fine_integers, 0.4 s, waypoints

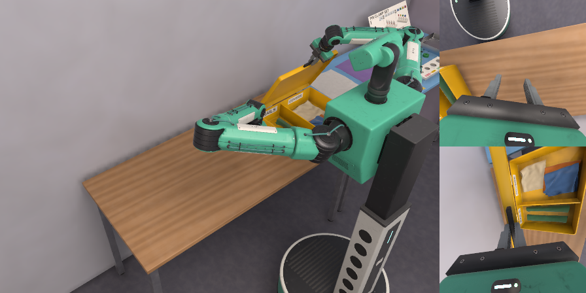R 585 -275 414, 47 1 -88, -88 -1 -47, 10. L 423 250 256, 0 0 -100, 35 94 0, 51. Base. Camera -594 1202 1519, 59 -45 -67, -61 -79 -1
58489,-27520,41400,-19513,19367,-4821,994,42303,24993,25553,5498,30876,-52,5085,0,0,0

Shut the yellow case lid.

61548,-27515,41408,-19502,19369,-4850,857,42362,24994,25528,5497,30878,-71,5085,-2867,-4,0
